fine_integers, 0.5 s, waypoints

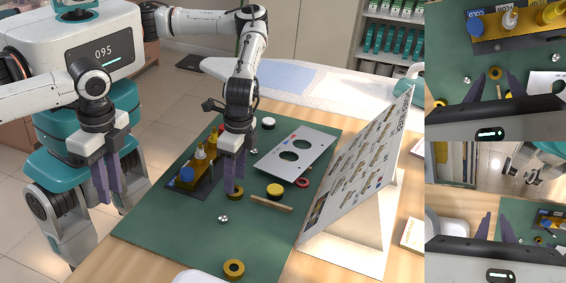R 374 -205 172, 0 0 -100, -20 98 0, 26. L 479 97 55, -1 0 -100, -20 98 0, 57. Base. Camera 944 -595 762, -50 65 -57, 79 62 0
37378,-20457,17186,-3191,31235,-36,2643,47881,9661,5517,3220,-31161,-30,5653,0,0,0

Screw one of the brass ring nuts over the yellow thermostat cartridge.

37368,-20436,17206,-3192,31235,-23,2643,48060,9660,2365,3225,-31256,5,5653,-2,-3,-4
